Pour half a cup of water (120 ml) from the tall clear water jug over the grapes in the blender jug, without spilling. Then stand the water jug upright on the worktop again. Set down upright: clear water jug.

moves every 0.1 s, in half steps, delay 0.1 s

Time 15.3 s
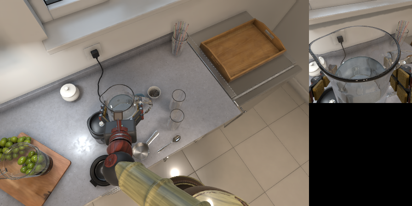C567 R474665319489550586599500513105e557574213

R403494443498482499500
R405494444498482499500
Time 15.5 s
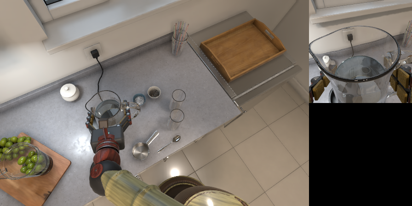C567 R463666314484550585598500518105e553575213

R406496443500484500500
R406496443500484500500
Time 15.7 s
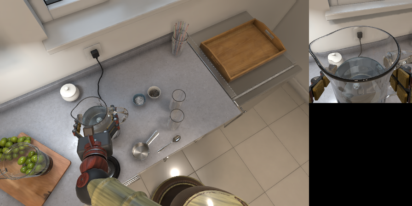C567 R453666308479551584597500524105e549575214

R405496444499484497500
R410496447500484496500
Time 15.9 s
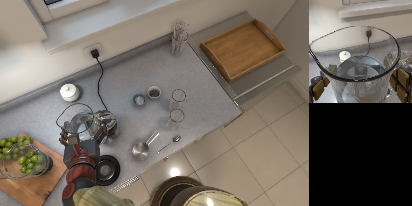C567 R442667302475550583596500529105e544576214

R431498460504488486500
R458498473507492476500
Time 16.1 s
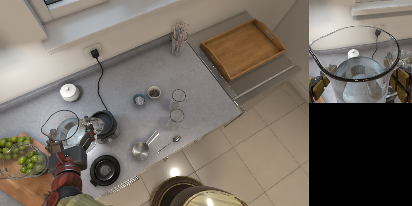C567 R430668295471550581594497535105e535578215

R477500484509496473500
R484502491509498473500
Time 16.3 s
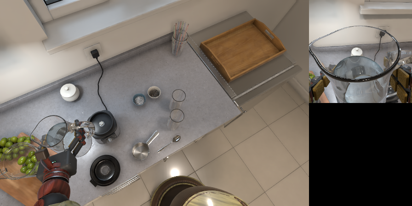C567 R425668293475551583592486536105e530580215

R487502495509498473500
R485500494509498473500
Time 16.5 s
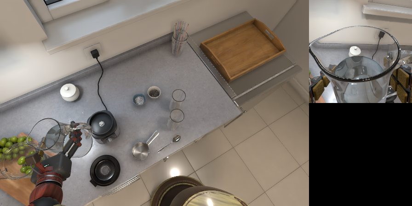C567 R424670292479550584591478536105e528581215

R484502491510500471500
R483500490510500471500
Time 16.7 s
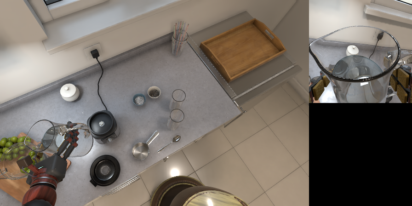C567 R422671292484549585588467536105e523582215

R483500490510498471500
R483500490510498471500
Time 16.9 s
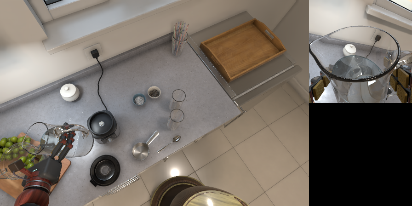C567 R420672291489547587584457534105e517585215

R482498492510500471500
R480494491509500473500
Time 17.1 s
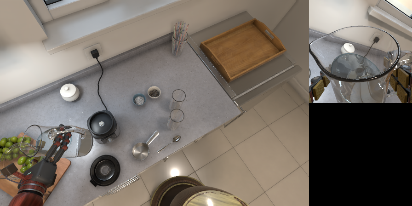C567 R418673290494545589578447532105e512588214

R482490492507498476500
R488486493507498481500
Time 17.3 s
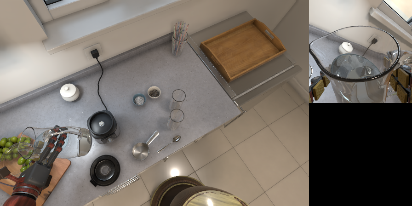C567 R415674289499542591573439530105e507591214

R494484494506500482500
R496484495505500484500
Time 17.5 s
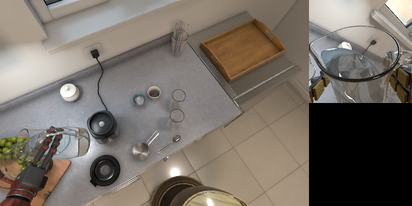C567 R413674289501540592569433529105e504592214

R495486497504498486500
R497486498504498489500
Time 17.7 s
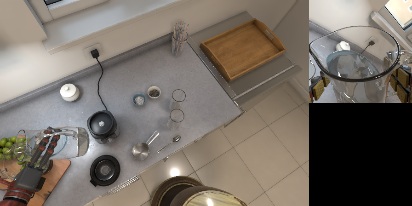C567 R412673288503539592566430528105e502594214

hold
R501490498502500492500
